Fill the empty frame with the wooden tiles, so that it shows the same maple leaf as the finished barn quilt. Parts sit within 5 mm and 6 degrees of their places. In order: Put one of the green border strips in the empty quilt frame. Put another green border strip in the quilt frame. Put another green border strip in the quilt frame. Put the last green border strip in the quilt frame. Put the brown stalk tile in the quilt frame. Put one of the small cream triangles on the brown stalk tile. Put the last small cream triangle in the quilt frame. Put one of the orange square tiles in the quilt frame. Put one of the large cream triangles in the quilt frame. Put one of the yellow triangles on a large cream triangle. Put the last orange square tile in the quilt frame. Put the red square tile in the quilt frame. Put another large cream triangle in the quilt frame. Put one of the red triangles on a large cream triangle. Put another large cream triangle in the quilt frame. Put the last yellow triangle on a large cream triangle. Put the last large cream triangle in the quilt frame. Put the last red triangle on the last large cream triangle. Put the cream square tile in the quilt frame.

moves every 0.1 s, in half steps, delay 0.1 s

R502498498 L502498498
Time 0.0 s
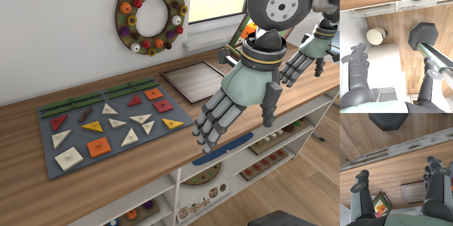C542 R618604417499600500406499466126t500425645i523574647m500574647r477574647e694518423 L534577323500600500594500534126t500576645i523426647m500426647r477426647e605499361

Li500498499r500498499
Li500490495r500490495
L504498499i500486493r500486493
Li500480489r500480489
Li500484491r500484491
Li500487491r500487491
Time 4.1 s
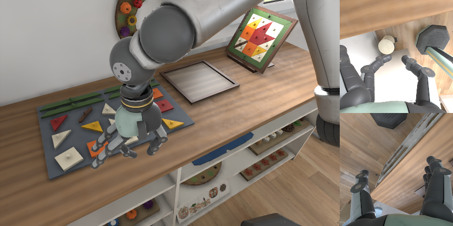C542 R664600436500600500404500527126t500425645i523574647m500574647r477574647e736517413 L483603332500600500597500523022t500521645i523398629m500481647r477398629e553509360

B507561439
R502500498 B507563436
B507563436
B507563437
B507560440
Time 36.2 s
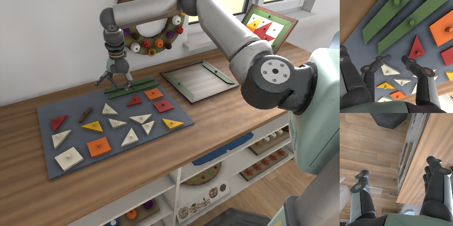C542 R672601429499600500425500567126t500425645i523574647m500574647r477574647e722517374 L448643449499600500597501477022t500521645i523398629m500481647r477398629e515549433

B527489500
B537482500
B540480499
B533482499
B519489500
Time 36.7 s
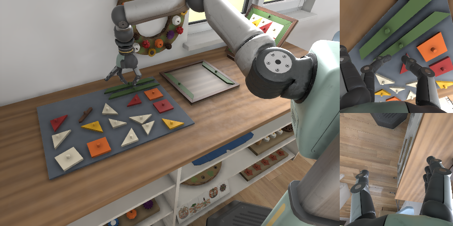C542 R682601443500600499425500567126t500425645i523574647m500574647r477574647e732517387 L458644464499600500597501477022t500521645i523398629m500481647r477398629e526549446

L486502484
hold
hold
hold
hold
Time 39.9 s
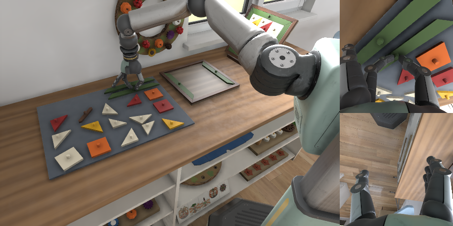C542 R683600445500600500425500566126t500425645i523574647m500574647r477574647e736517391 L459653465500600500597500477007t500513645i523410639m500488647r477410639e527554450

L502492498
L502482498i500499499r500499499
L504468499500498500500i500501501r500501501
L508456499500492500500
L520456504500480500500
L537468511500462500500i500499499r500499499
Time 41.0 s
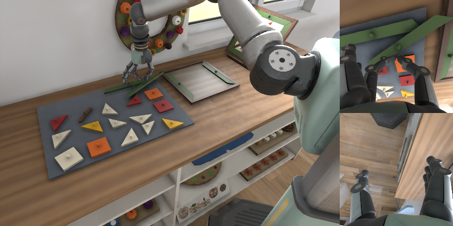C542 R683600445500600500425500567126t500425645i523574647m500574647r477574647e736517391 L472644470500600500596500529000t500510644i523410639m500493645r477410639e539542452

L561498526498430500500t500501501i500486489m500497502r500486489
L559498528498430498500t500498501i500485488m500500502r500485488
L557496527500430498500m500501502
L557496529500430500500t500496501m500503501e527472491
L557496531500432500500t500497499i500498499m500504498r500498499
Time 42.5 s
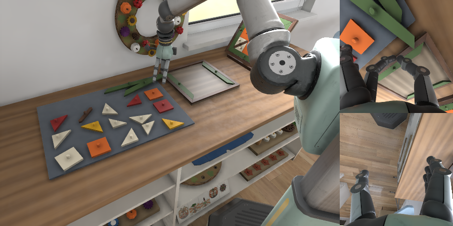C542 R683600445500600500425500566126t500425645i523574647m500574647r477574647e735517391 L495643483499600500530500595003t500511644i523404634m500491646r477404634e553531450

L448496465499558504500
L444496465501562504500t500502500m500498500
L444498465501564504500e473522505
L444498465503564506500e469522502
L444498465503564506500e468524502
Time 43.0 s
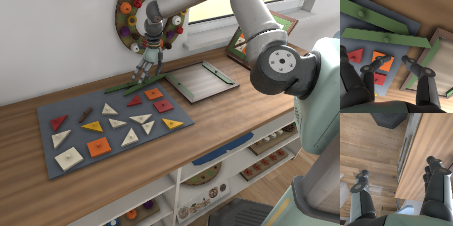C542 R683600445500600500425500566126t500425645i523574647m500574647r477574647e736517391 L481643475496600501575502566023t500521645i523398629m500481646r477398629e548537452

L448500467503560504500
L451504470504556502500
L459508473504548502500
L471508478502534502500
L482506486502522502500
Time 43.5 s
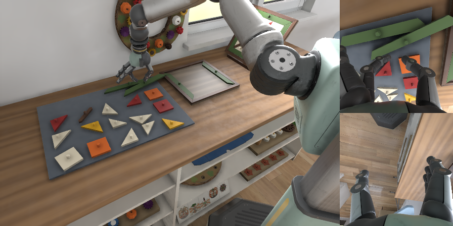C542 R683600445500600500425500567126t500425645i523574647m500574647r477574647e736517391 L467644466495600506598503518023t500521645i523398629m500481646r477398629e538543452

L491502493502512502500
L499500496
hold
hold
hold
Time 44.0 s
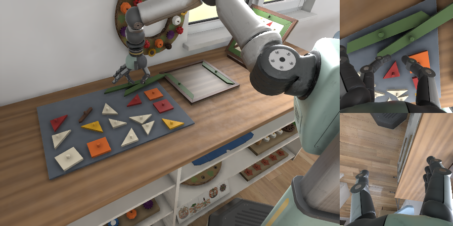C542 R683600445500600500425500567126t500425645i523574647m500574647r477574647e736517391 L464645465495600508600504508023t500521645i523398629m500481646r477398629e536545452

hold
L502498498503502504500
L504500497507504509500
L507500495512506518500
L507502495519506525500
L507502495521506525500
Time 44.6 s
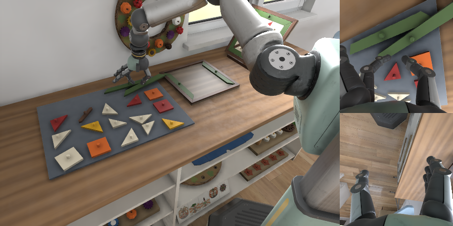C542 R683600445500600500425500566126t500425645i523574647m500574647r477574647e736517391 L465646465486598515599514505023t500521645i523398629m500481646r477398629e541545454

L505500495518506520500
L502500496510504513500
L502500496505502507500
Le500494498
hold
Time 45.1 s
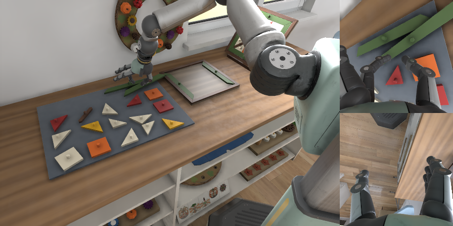C542 R683600445500600500425500566126t500425645i523574647m500574647r477574647e735517391 L465647465474593526596527503023t500521645i523398629m500481646r477398629e548546457

hold
hold
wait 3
L498496500499500496500
L496494501495502493500
L493492505488504486500
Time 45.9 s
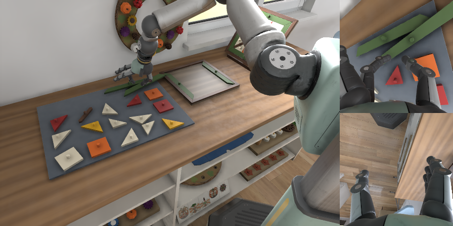C542 R683601445500600500425500566126t500425645i523574647m500574647r477574647e736517391 L465647465475593525597525503023t500521645i523398629m500481646r477398629e547545456

L491492509482506480500
L489492509483504478500
L491494505486504482500
L496496503491502489500
L500496500495500493500
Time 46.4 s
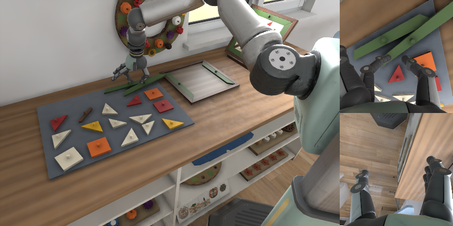C542 R683600445500600500425500566126t500425645i523574647m500574647r477574647e736517391 L463646467491599513600509497023t500521645i523398629m500481646r477398629e537546452

hold
L502496498
hold
hold
hold
L500506498502500502500
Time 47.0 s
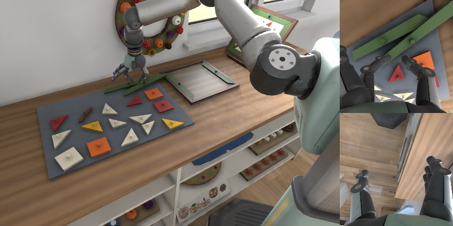C542 R683600445500600500425500566126t500425645i523574647m500574647r477574647e736517391 L462645467494599511600506497023t500521645i523398629m500481646r477398629e535546451

L502516500
L502522502500500502500
L500522502500500502500
L500518500
L500510498t500499500m500501500
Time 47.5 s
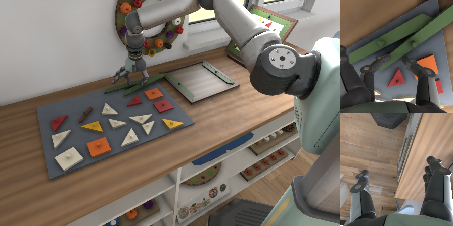C542 R683600445500600500425500566126t500425645i523574647m500574647r477574647e736517391 L462651468493599511600507497023t500521645i523398629m500481646r477398629e535549453

L500504498t500496500m500504500
hold
Lt500496500m500504500
Lt500496500m500505500
Lt500496500
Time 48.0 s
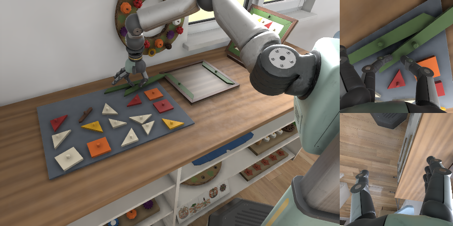C542 R683600445500600500425500566126t500425645i523574647m500574647r477574647e736517391 L462652468493599511600507497015t500517645i523398629m500484646r477398629e534550453

L502498496t500496500m500505500
Lt500496500m500505500
Lt500496500m500505500
Lt500496500m500505500
Lt500496500m500505500
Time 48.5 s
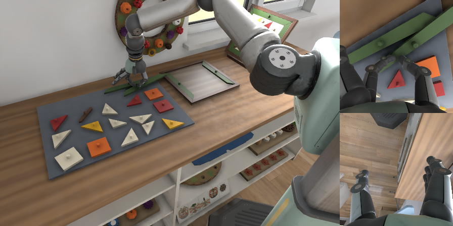C542 R683600445500600500425500566126t500425645i523574647m500574647r477574647e736517391 L462652468493599511600507497003t500512645i523398629m500491647r477398629e535550453

Lt500496500m500504500
Lt500496500
Lt500499500
Lt500497499i500502502m500507497r500502502
Li500503503m500507497
Lt500501499i500502502m500502498
Lt500507500i500499500m500492500r500499500
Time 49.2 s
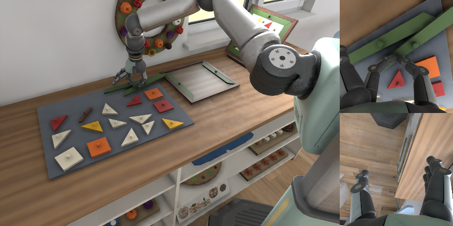C542 R683600445500600500425500566126t500425645i523574647m500574647r477574647e736517391 L462652468493599511600507497000t500509645i523399630m500495647r477399630e535550453

Lt500511500i500498498m500487500
Lt500510500m500487500r500499499
Li500499499
Lt500504500i500496497r500498498
Li500496496
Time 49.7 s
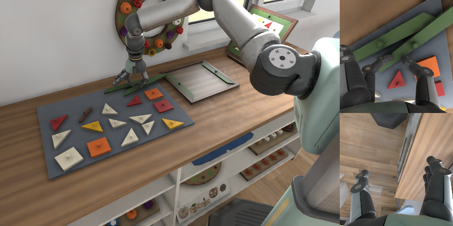C542 R683600445500600500425500566126t500425645i523574647m500574647r477574647e736517391 L462652468493599511600507497018t500519645i523401632m500483646r477400631e535550453

Li500498498
L502492498
L502486496r500497497
L503476494
L503470494
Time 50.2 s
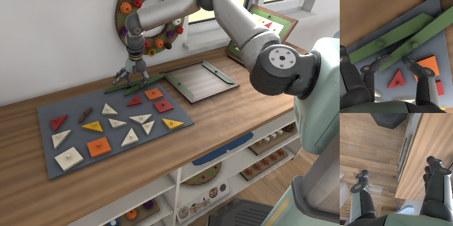C542 R683600445500600500425500566126t500425645i523574647m500574647r477574647e736517391 L462651468493599511600507497022t500521645i523397629m500481646r477399631e535550453

L502474496
L502480496
L502488496
hold
hold
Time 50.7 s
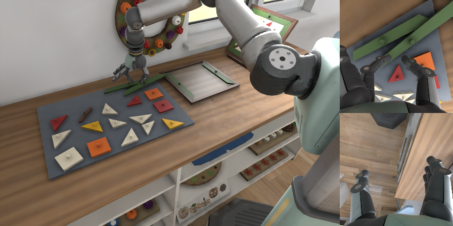C542 R683600445500600500425500566126t500425645i523574647m500574647r477574647e736517391 L463645467493599511600508497022t500521645i523397629m500481646r477400631e536547452

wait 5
L500506498
L500516498
L500522500
L500520500e492508499
L500516500
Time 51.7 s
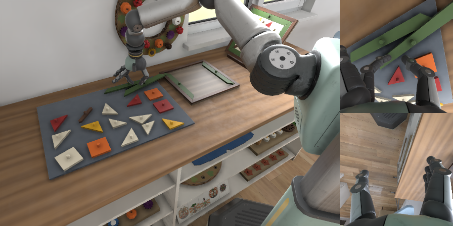C542 R683600445500600500425500566126t500425645i523574647m500574647r477574647e736517391 L462649467493599511600507497022t500521645i523397629m500481646r477400631e535549453

L500510498t500498500m500501500r500498498
L500504498t500495500m500504500
hold
Lt500495500m500504500
Lt500495500m500504500
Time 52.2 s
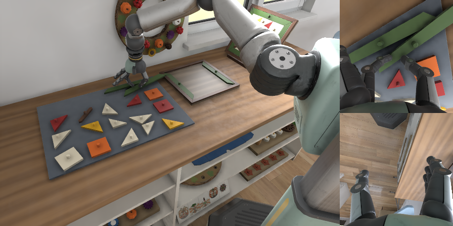C542 R683600445500600500425500566126t500425645i523574647m500574647r477574647e736517391 L462652468493599511600507497016t500518645i523397629m500484646r477400632e534550453

Lt500495500m500504500
L502498498t500495500m500504500
Lt500495500m500504500
Lt500495500m500504500
Lt500495500m500504500
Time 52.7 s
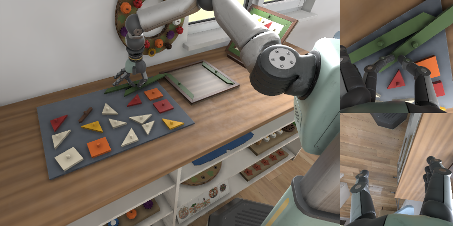C542 R683600445500600500425500566126t500425645i523574647m500574647r477574647e736517391 L462652468493599511600507497005t500511645i523397629m500489646r477400632e534550453

Lt500496500m500504500
Lt500497500m500505500
Lt500498499m500502499
Lt500494498i500503503m500508497r500499499
Lt500495498i500506505m500506497r500501501
Lm500505498r500501500
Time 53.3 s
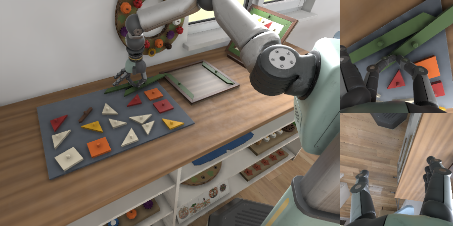C542 R683600445500600500425500566126t500425645i523574647m500574647r477574647e736517391 L462652468493599511600507497000t500507645i523398630m500493647r477401632e534550453

Lt500501499i500503502m500501499r500499499
Lt500508500i500497498m500494500r500496497
Lt500514500i500495495m500489500r500494495
Li500495496m500489500r500494495
hold
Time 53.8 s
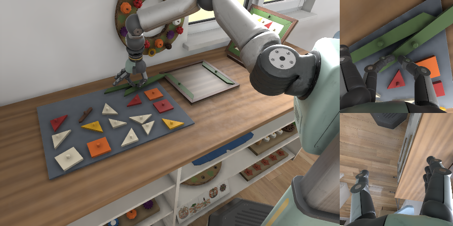C542 R683600445500600500425500566126t500425645i523574647m500574647r477574647e736517391 L462652468493599511600507497010t500514645i523400631m500487646r477399631e534550453

hold
hold
hold
L501492496
L502484496
L503476494
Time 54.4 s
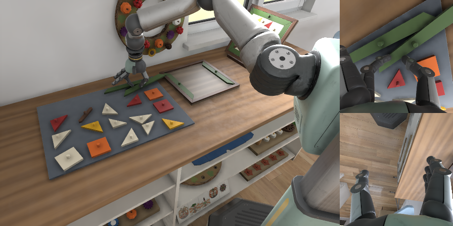C542 R683600445500600500425500566126t500425645i523574647m500574647r477574647e736517391 L462651468493599511600507497022t500521645i523397629m500481646r477398629e534550453

L503472494
L505474495
L502480496
L501488496
hold
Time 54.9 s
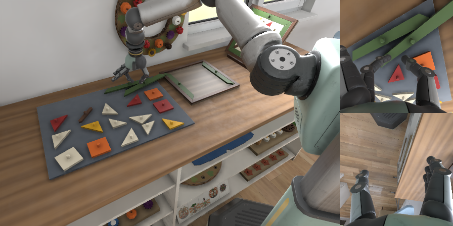C542 R683600445500600500425500566126t500425645i523574647m500574647r477574647e736517391 L463646467493599511600508497022t500521645i523397629m500481646r477398629e536546452

hold
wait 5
L502498496503500504500
L505498495507500509500
L511500491512498514500
L513502490518496520500
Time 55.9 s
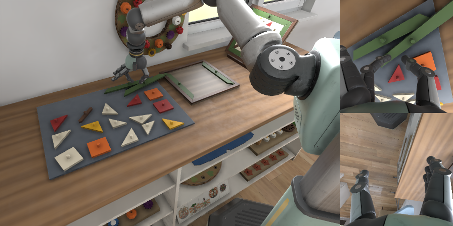C542 R683600445500600500425500566126t500425645i523574647m500574647r477574647e736517391 L463646467490599514599511497022t500521645i523397629m500481646r477398629e538546453

L512500487518496520500
L511500489514498518500
L507500493509498511500
L503500494505498507500
hold
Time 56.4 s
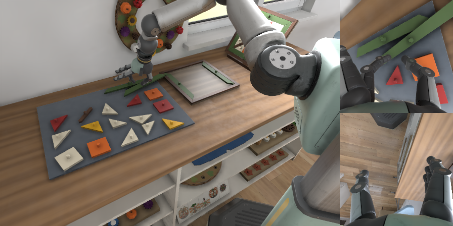C542 R683600445500600500425500567126t500425645i523574647m500574647r477574647e735517391 L465646465474593526597526502022t500521645i523397629m500481646r477398629e548546457

hold
hold
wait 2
L498504500507502495500
L494512501513502490500
L492518501513502492500
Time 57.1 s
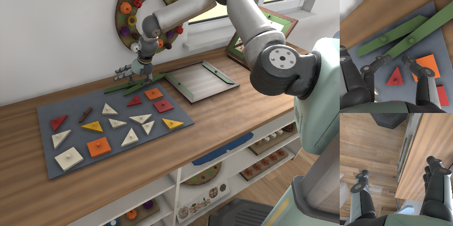C542 R683601445500600500425500566126t500425645i523574647m500574647r477574647e735517391 L465647465475593528597526503022t500521645i523397629m500481646r477398629e547546456

L494520503509502495500
L498516504504502497500e479504493
L499508504t500498500m500501500
L500502502t500495500m500505500
hold
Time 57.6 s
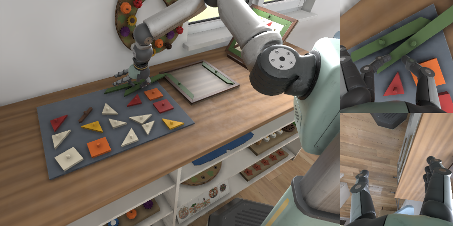C542 R683600445500600500425500566126t500425645i523574647m500574647r477574647e736517391 L463652467480592535598520502022t500520645i523397629m500481646r477398629e539547454

L501500496t500495500m500505500
Lt500495500m500505500
Lt500495500m500505500
Lt500495500m500505500
Lt500495500m500505500
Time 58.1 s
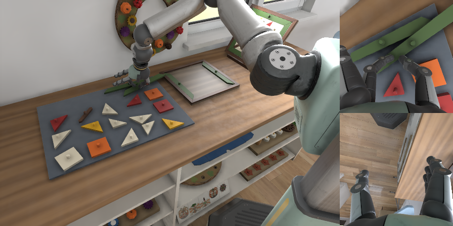C542 R683600444500600500425500566126t500425645i523574647m500574647r477574647e736517391 L463652466480592535598520503009t500514645i523397629m500488647r477398629e538547454

Lt500495500m500505500
Lt500495500m500505500
Lt500498499m500502499
Lt500495498i500502501m500507497r500501501
Li500505504r500505504
Li500506505m500505498
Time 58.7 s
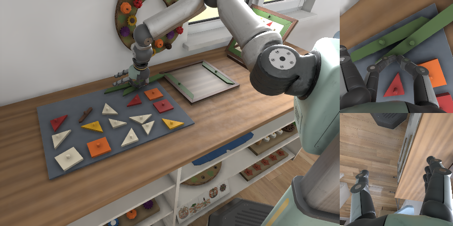C542 R683600445500600500425500566126t500425645i523574647m500574647r477574647e736517391 L463653466480592535598521503000t500508645i523399630m500494646r477398630e538547454

Li500506505r500505504
Lt500497499i500505504r500503502
Lt500501499i500501501m500501499r500500501
Lt500508500i500496497m500493500r500496497
Lt500512500i500493494m500488500r500494495
Li500494495m500488501
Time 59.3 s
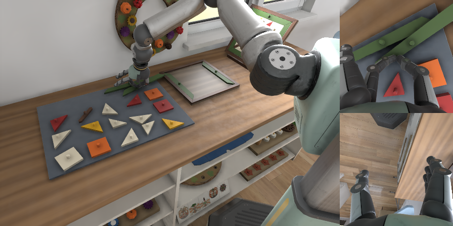C542 R683600445500600500425500566126t500425645i523574647m500574647r477574647e736517391 L463653467480592535598521503000t500510644i523404634m500493646r477403634e538547454

Lr500498498
Lt500504500i500498498r500497497
Lm500498500
L502496498
L502492496
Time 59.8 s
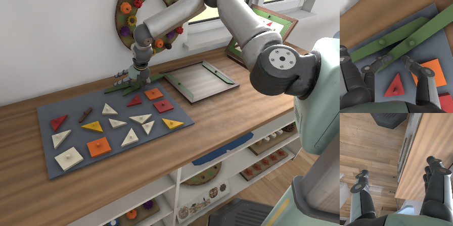C542 R683600445500600500425500566126t500425645i523574647m500574647r477574647e736517391 L463653467480592535598521503021t500520645i523398630m500481647r477400632e538547454

L503486494
L505478491
L507474489
L507476489
L505482491
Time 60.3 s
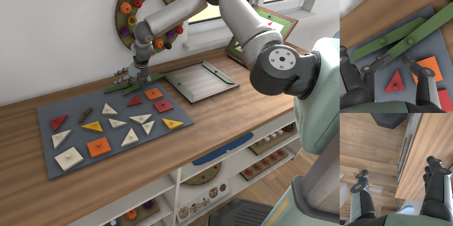C542 R683600445500600500425500566126t500425645i523574647m500574647r477574647e736517391 L464649465480592535598521503022t500520645i523398629m500481647r477400632e540545453

L503490494
hold
hold
hold
hold
L504496501498502500500
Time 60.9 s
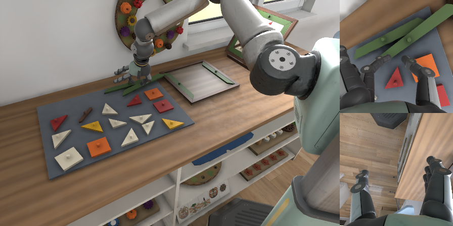C542 R683600445500600500425500566126t500425645i523574647m500574647r477574647e735517391 L465647464480592535598520503022t500520645i523398629m500481647r477400632e541544453

L505494507494508499500
L512490520488520498500
L517490528480530496500
L520492535476534497500
L522494535476534497500
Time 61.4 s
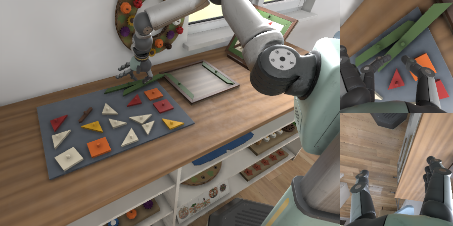C542 R683600444500600500425500566126t500425645i523574647m500574647r477574647e736517391 L467646468486595528598518488022t500520645i523398629m500481647r477400632e542545454

L518494531480528497500
L514496520484520500500
L509498511490512501500
hold
L502498498500502500500
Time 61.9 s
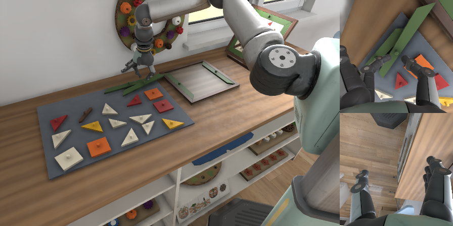C542 R683600445500600500425500566126t500425645i523574647m500574647r477574647e736517391 L471645476492599514592512463022t500520645i523398629m500481647r477400632e545549457

hold
hold
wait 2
L502504500
L502514500502500502500e504504502
L502520502501500504500
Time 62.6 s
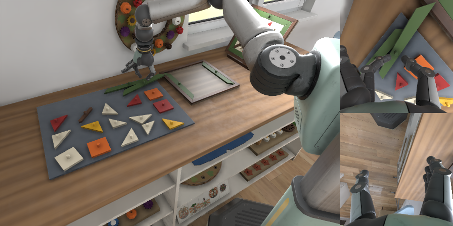C542 R683600445500600500425500567126t500425645i523574647m500574647r477574647e736517391 L471646476492599514592513463022t500520645i523398629m500481647r477400632e545549457

L502520502
L500516500
L500510500t500499500m500502500r500497497
L500504498t500496500m500505500
hold
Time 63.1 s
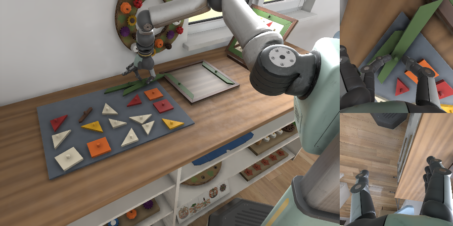C542 R683600445500600500425500566126t500425645i523574647m500574647r477574647e736517391 L471651477491599514592514463021t500520645i523398629m500481647r477400632e545552458

L502498498t500496500m500505500
L502498498t500496500m500505500
Lt500496500m500505500
Lt500496500m500505500
Lt500498500m500501499
Lt500498499i500501501m500505498r500497497
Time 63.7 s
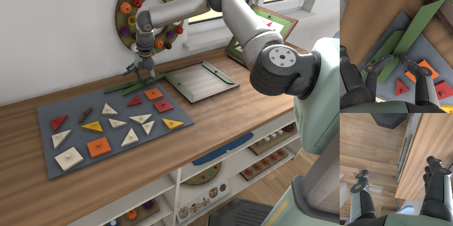C542 R683600445500600500425500566126t500425645i523574647m500574647r477574647e736517391 L471651477491599514592514463009t500515645i523398629m500488647r477401632e545552458

Lt500495497i500505504m500510495r500500499
Lt500493497i500506505m500513495r500504503
Li500506505r500506504
Li500506505r500505504
Lt500493497i500506505r500503502
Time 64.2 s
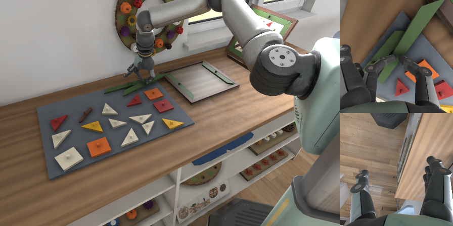C542 R683600445500600500425500566126t500425645i523574647m500574647r477574647e736517391 L471651477491599514592514463006t500514644i523403634m500490646r477409638e545552458

Lt500492497i500507505
Li500507504r500501500
L500488498i500507504r500502501
L502476496500498500500i500507504r500504502
L509464495500494500500i500507504r500506503
